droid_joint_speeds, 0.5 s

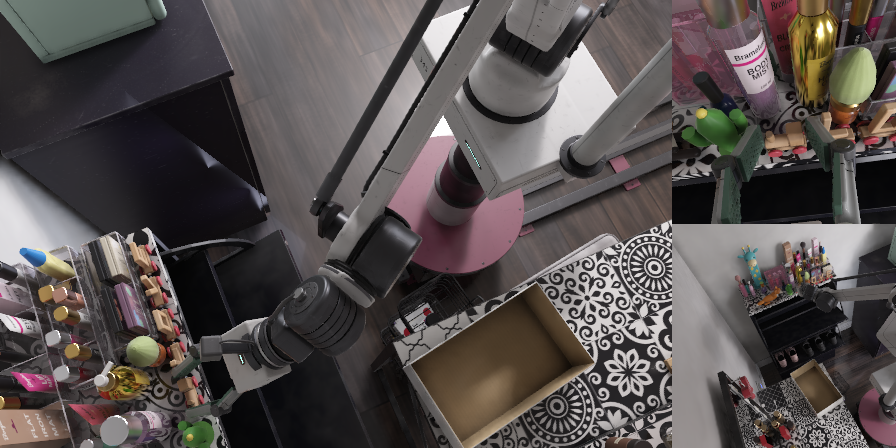R joints -31 26 124 -37 46 47, 775 331 1246, 82 0 -57, 0 -100 0, 45. Torso joints 441. Camera 606 435 2118, -12 -27 -96, -92 40 0

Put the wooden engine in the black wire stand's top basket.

[0.00, 0.00, 0.00, 0.00, 0.00, 0.00, 0.71, 0.000]
